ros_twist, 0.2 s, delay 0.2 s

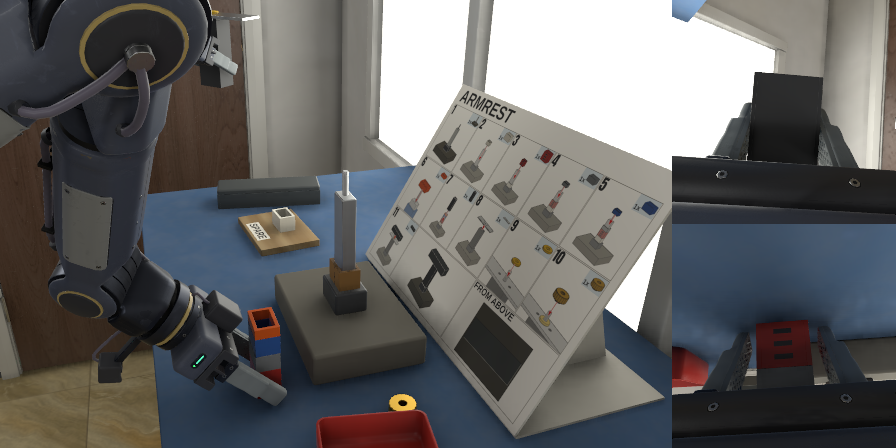R 466 -75 16, 71 0 -71, -1 100 0, 58. L 516 550 244, 66 56 -50, -65 76 0, 49. Base. Camera 368 -645 467, 27 87 -42, 95 -30 0

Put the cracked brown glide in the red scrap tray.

right_twist: {linear: {x: -0.111, y: -0.002, z: 0.130}, angular: {x: 0.00, y: 0.00, z: 0.00}}
right_gripper: {position: 0.058}
left_twist: {linear: {x: 0.000, y: 0.000, z: 0.000}, angular: {x: 0.00, y: 0.00, z: 0.00}}
left_gripper: {position: 0.039}
cmd_vel: {linear: {x: 0.000, y: 0.000}, angular: {z: 0.00}}
